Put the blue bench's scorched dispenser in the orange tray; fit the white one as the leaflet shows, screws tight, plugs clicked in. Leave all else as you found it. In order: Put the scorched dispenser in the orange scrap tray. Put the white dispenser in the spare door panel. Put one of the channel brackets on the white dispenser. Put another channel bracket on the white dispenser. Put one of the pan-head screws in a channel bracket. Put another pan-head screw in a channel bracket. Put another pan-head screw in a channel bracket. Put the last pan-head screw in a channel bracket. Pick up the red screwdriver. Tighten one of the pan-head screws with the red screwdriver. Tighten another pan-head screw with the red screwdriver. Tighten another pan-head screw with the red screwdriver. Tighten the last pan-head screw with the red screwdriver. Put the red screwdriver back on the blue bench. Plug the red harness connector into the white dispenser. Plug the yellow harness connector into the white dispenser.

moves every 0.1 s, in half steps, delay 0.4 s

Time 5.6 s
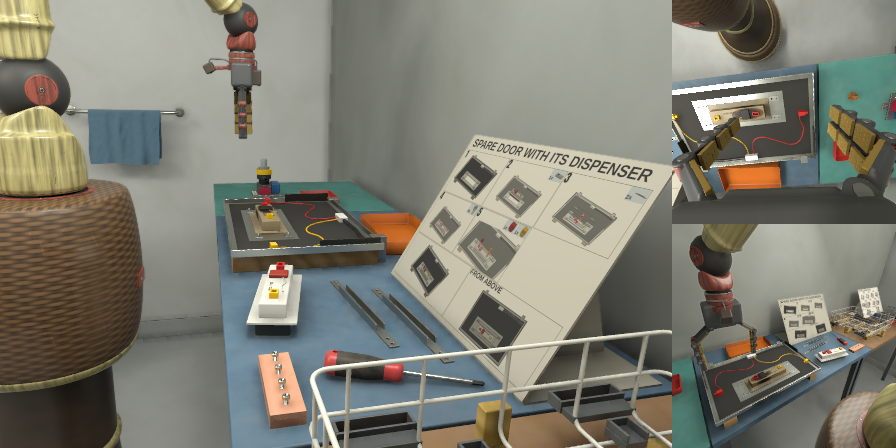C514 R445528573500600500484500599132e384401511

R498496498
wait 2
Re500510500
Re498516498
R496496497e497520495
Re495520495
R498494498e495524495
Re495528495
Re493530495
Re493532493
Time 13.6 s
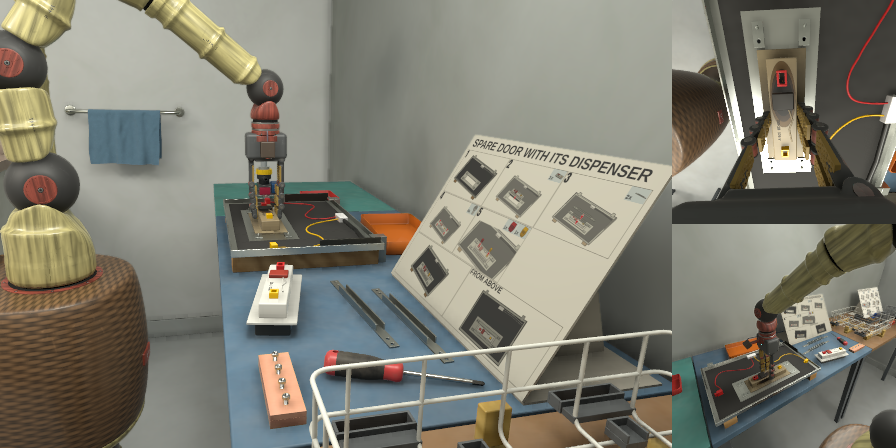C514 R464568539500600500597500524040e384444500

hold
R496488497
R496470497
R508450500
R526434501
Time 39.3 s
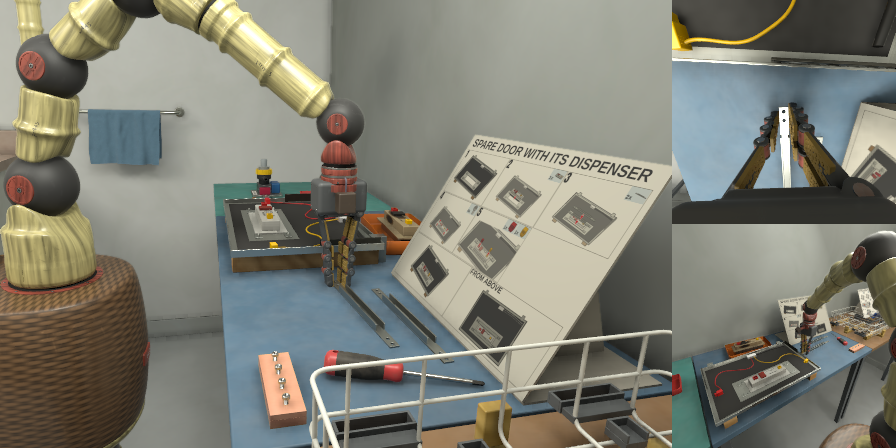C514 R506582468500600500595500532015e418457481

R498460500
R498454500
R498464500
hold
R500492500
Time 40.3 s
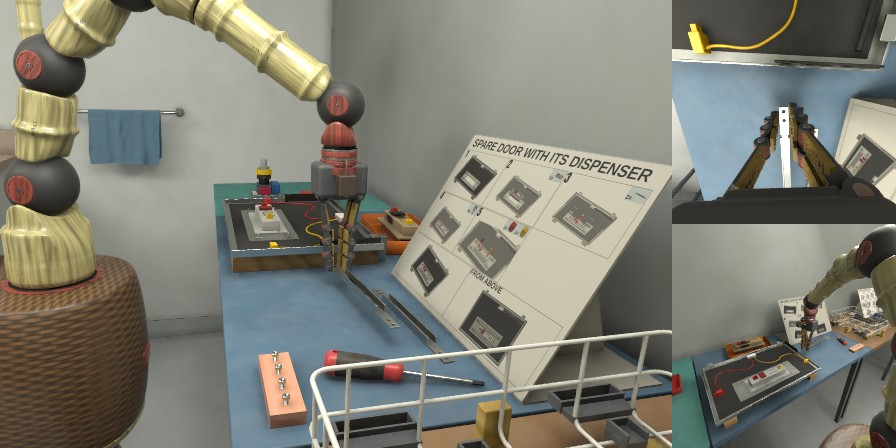C514 R506574468500600501595500532015e415455481

R496496499
hold
hold
hold
R493474515
R485450534
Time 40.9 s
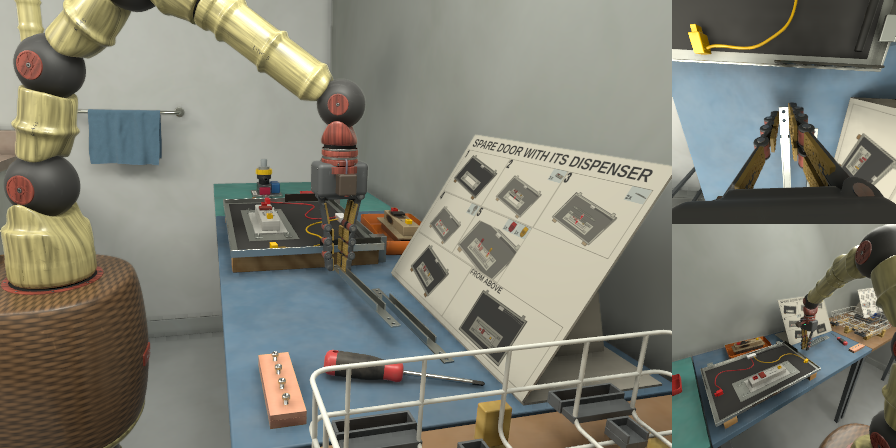C514 R506574468500600500595500532015e415455481

R477426555
R468424569500502500500
R465442587500504500500
R458468600
R457488606
R457494608502502500500
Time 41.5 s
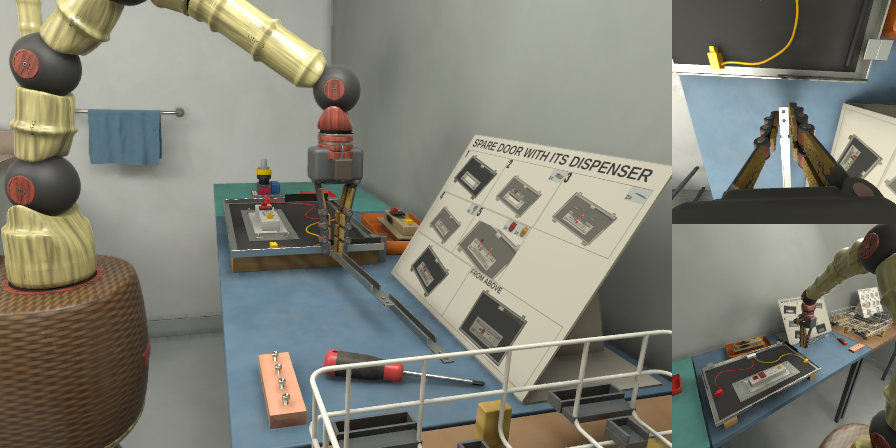C514 R503566474500600500595500532015e409451484

R455498607502504500500
R453498607
R453496605500502500500
R455496605502502500500
R457498606502502500500
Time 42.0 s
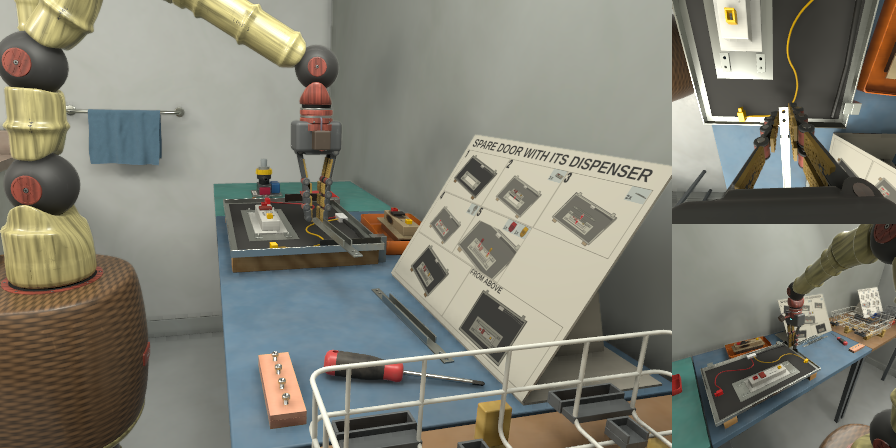C514 R493558498500600499595500530015e398446492

R457498606502502500500
R455496605502504500500
R455496605
R455498605502502500500
R457498606502502500500
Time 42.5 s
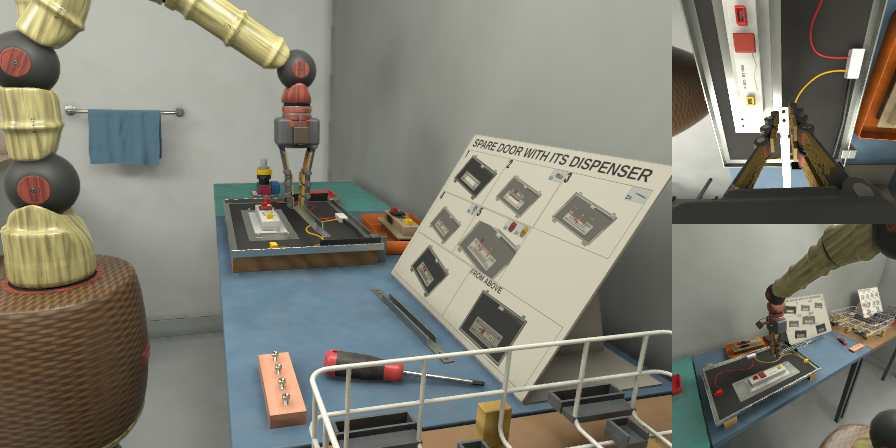C514 R482558526500600499596500527015e391445498

R457504606502502500500
R458512600502502500500
R467530573
R482540541502502500500
R493530513
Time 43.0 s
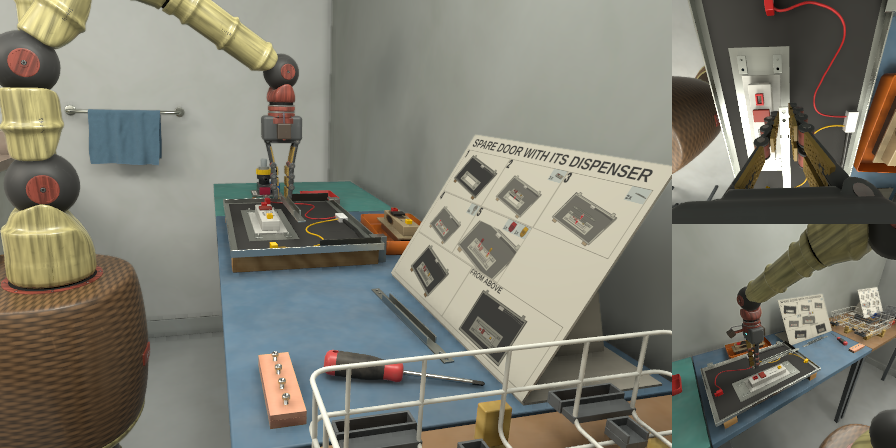C514 R471558553500600499597500525015e389445505

hold
R498496498
hold
hold
hold
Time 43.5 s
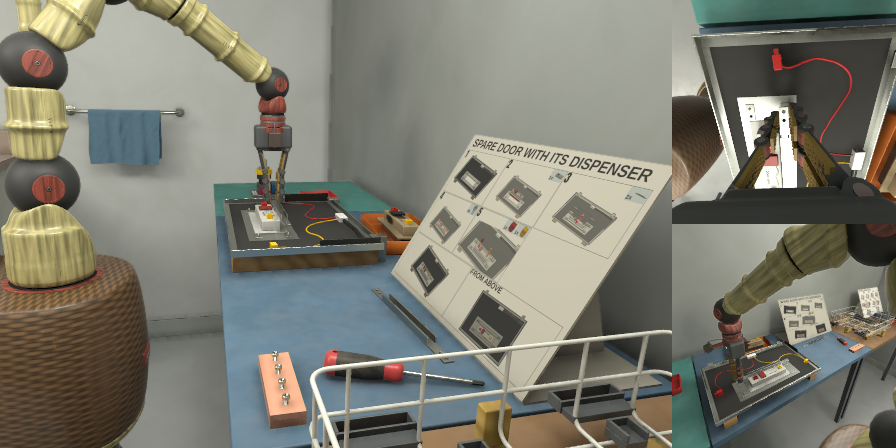C514 R465566570500600500597500523015e391448512

hold
hold
hold
R501504496
R501512496498500500500
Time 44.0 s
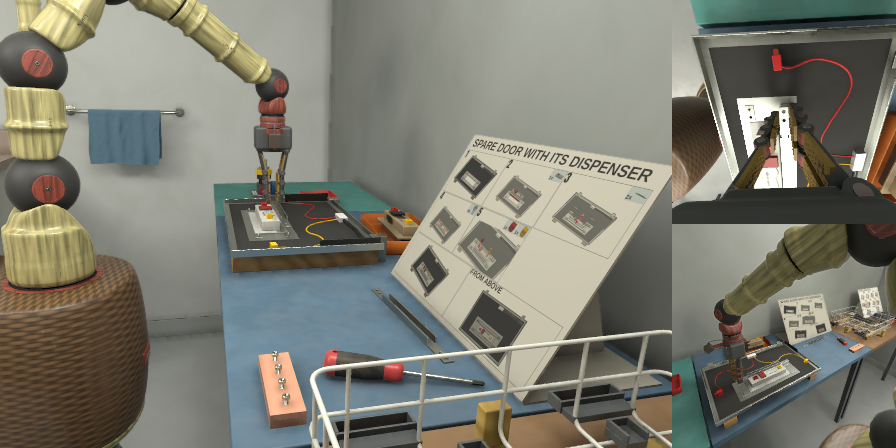C514 R464566570500600500597500523015e391447512

R501516496
R500514498
R498512498
R498510498
R498504498
hold
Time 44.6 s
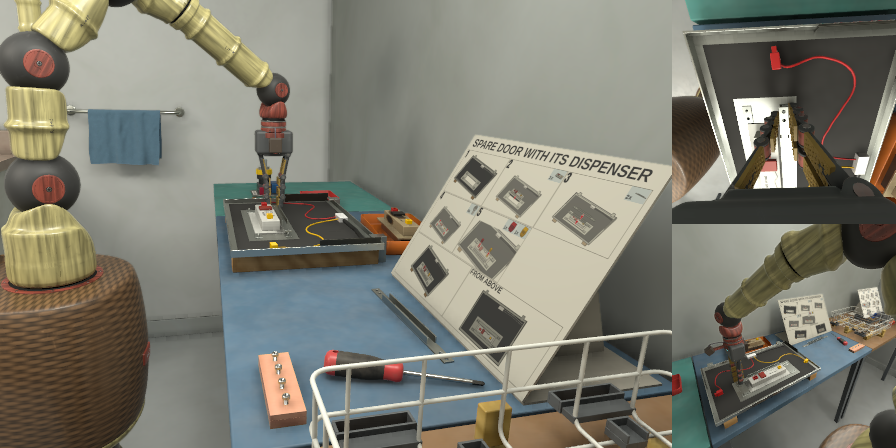C514 R465569569500600500597500523015e393448513

hold
R498502498500500500510
R498502498500500500505
hold
hold
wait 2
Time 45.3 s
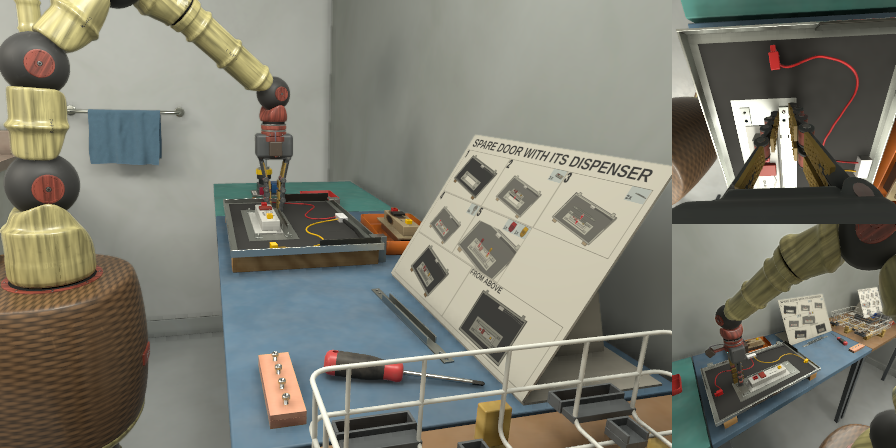C514 R465571569500600500597500523015e394449514

R496484497
R496462497
R498442498
R500436498
R498450498
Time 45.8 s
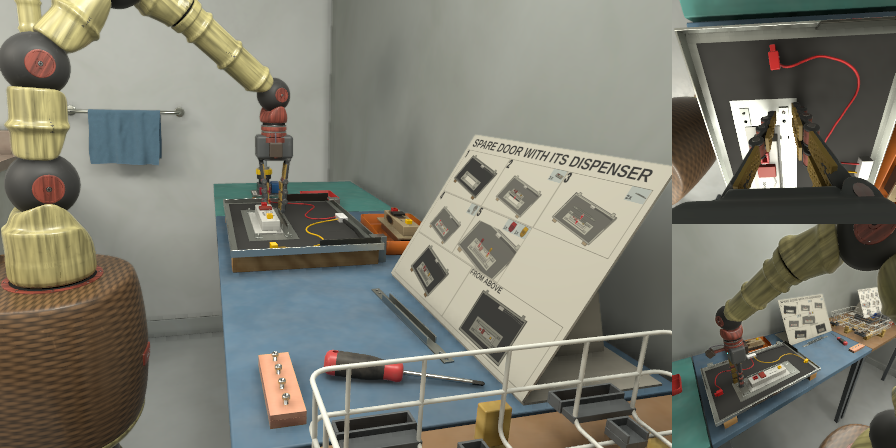C514 R465571569500600500597500523025e394449514

hold
R498494500
hold
R498496498
hold
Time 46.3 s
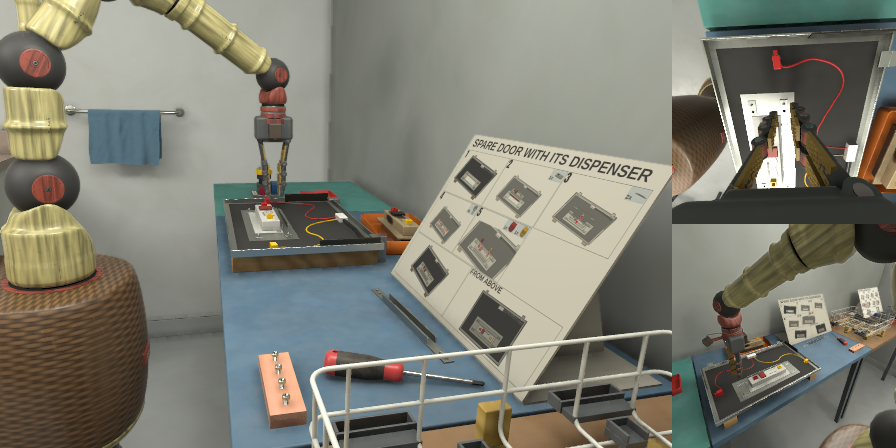C514 R465559569500600500597500523020e390446511

hold
hold
hold
hold
hold
